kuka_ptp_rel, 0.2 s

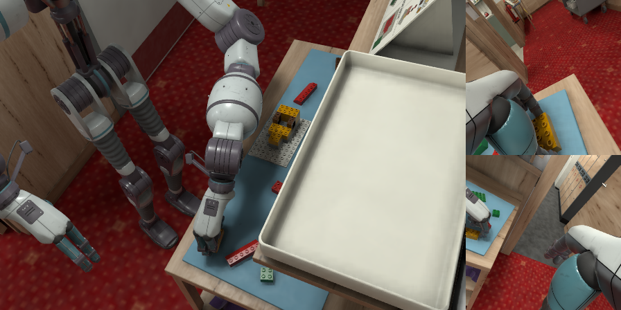R joints -32 66 30 136 49 -63 34, 428 -436 248, 1 1 -100, 100 1 1, 119, tips 21 -14 152, 30 130 154, 6 130 155. L joints 49 15 -66 87 51 -56 -12, 590 -183 32, 1 -1 -100, -35 94 -1, 39, tips 21 -16 153, 21 -98 155, 9 -54 93. Torso joints 567. Base. Camera 1047 -470 1096, -44 40 -80, 78 62 -12

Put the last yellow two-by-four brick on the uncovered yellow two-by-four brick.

L: GRIP(22.1)
L: SET_thumb({thumb_x 2.0, thumb_y -20.2, thumb_z -2.9})
L: SET_index({index_x 2.9, index_y 18.8, index_z -3.0})
L: SET_middle({middle_x 0.0, middle_y 0.6, middle_z -3.6})
